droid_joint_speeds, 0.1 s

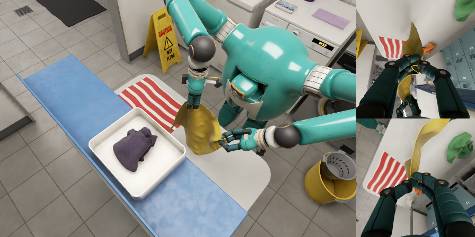R joints 142 50 -99 89 127 -87 22, 452 -55 1170, 6 -1 -100, 76 65 4, 0, tips 0 -4 144, 12 3 146, -12 3 147. L joints 155 74 -146 125 -13 18 22, 437 101 1066, 25 -66 -71, 96 26 9, 0, tips 0 5 146, 12 1 146, -12 -5 147. Torso joints 460. Base. Camera 845 239 1809, -41 -37 -83, -70 72 2

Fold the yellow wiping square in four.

[-0.08, 0.28, -0.03, 0.34, 0.08, 0.41, 0.51, 1.00, 0.000, 0.000, 0.000, 0.000, 0.000, 0.000, 0.000, 0.000, 0.000, 0.12, 0.05, 0.00, -0.03, -0.51, 0.29, 0.39, 1.00, 0.000, 0.000, 0.000, 0.000, 0.000, 0.000, 0.000, 0.000, 0.000, 0.004, 0.000, 0.000, 0.00]
